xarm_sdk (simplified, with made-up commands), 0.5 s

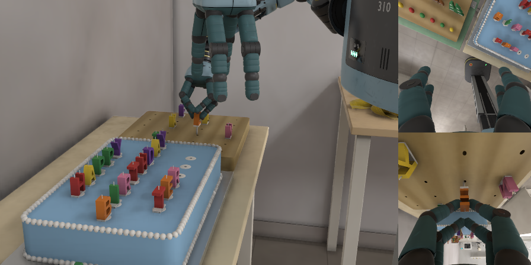R 356 -410 958, 24 54 -81, -92 40 0, 8, tips 19 -12 130, 19 12 131, -19 5 128, -19 -6 128. L 452 223 1185, 0 0 -100, 0 -100 0, 112, tips 19 66 131, 19 -66 131, -19 -66 131, -19 66 131. Base. Camera 603 815 1314, -19 -93 -31, -98 20 1
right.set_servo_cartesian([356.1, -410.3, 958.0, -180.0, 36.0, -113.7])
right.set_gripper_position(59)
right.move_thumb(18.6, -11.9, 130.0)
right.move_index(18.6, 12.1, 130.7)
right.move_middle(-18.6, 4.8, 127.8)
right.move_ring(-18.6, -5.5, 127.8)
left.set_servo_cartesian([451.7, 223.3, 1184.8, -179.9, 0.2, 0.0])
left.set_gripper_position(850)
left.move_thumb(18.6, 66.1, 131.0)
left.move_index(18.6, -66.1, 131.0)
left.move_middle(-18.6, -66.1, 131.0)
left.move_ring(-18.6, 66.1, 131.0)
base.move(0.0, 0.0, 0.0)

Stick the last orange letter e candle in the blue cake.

right.set_servo_cartesian([374.9, -341.6, 1052.7, -180.0, 36.1, -113.6])
right.set_gripper_position(0)
right.move_thumb(18.6, 7.1, 120.0)
right.move_index(18.6, -18.9, 111.7)
right.move_middle(-18.6, -17.3, 113.8)
right.move_ring(-18.6, 16.6, 113.7)
left.set_servo_cartesian([451.5, 223.7, 1184.9, -180.0, 0.1, 0.0])
base.move(-0.1, -0.1, 0.0)
